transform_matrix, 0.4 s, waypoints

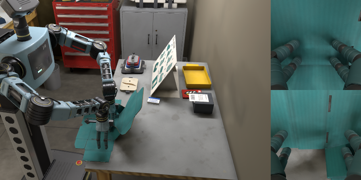R 469 -145 847, 1 1 -100, -12 99 1, 100, tips 19 -58 131, 19 59 131, -19 59 131, -19 -59 131. L 453 25 817, 0 0 -100, -11 99 0, 56, tips 18 36 131, 19 -37 131, -19 -36 131, -19 36 131. Base. Camera 824 -1050 1826, -17 80 -58, 98 20 -1
right matrix: -0.993 -0.120 0.006 0.469 -0.120 0.993 0.007 -0.145 -0.007 0.006 -1.000 0.847; gripper: 0.100; thumb: 0.019 -0.058 0.131; index: 0.019 0.059 0.131; middle: -0.019 0.059 0.131; ring: -0.019 -0.059 0.131
left matrix: -0.994 -0.106 -0.003 0.453 -0.106 0.994 0.000 0.025 0.003 0.000 -1.000 0.817; gripper: 0.056; thumb: 0.018 0.036 0.131; index: 0.019 -0.037 0.131; middle: -0.019 -0.036 0.131; ring: -0.019 0.036 0.131
base: 0.000 0.000 0.000

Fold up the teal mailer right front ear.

right matrix: -0.993 -0.117 -0.024 0.402 -0.119 0.973 0.196 -0.213 0.001 0.197 -0.980 0.852; index: 0.019 0.058 0.131; ring: -0.019 -0.058 0.131
left matrix: -0.994 -0.105 -0.004 0.454 -0.105 0.994 -0.004 0.026 0.005 -0.004 -1.000 0.809; gripper: 0.058; index: 0.019 -0.038 0.132; middle: -0.019 -0.041 0.132; ring: -0.019 0.038 0.131
